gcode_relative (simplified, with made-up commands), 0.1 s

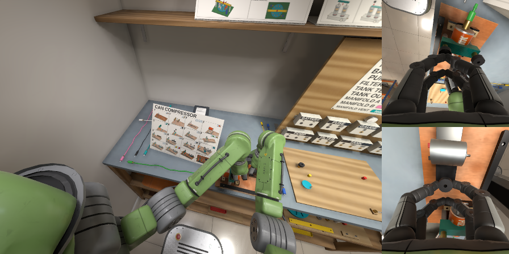R 483 -224 68, 0 0 -100, -100 -9 0, 19, tips 18 -17 146, 18 18 146, -18 5 142, -18 -5 142. L 406 -141 142, 7 -25 -97, 97 23 1, 0, tips 18 4 145, 18 -5 146, -18 -5 146, -18 5 146. Base. Camera 107 18 750, 65 15 -74, 23 -97 0

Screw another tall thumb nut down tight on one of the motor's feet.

T1 G91 G1 X1.4 Y-0.3 Z0.0 A0.0 B0.1 C-5.4 S4.8
